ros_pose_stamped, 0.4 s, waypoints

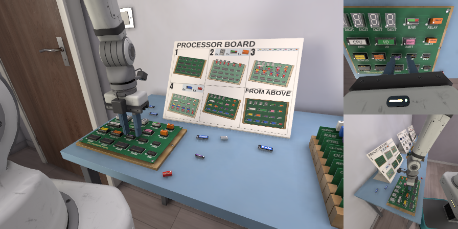R 425 2 47, 0 -1 -100, -17 -99 1, 31. Base. Camera -12 -221 324, 88 20 -44, 19 -98 -6
pose: {position: {x: 0.4246, y: 0.0023, z: 0.0471}, orientation: {x: 0.996, y: -0.086, z: 0.001, w: 0.003}}
gripper: {position: 0.0314}
base: {forward: 0.0000, left: 0.0000, turn_left: 0.000}

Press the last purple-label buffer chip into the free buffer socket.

pose: {position: {x: 0.4065, y: -0.0818, z: 0.0526}, orientation: {x: 0.979, y: 0.201, z: -0.002, w: 0.001}}
gripper: {position: 0.0214}
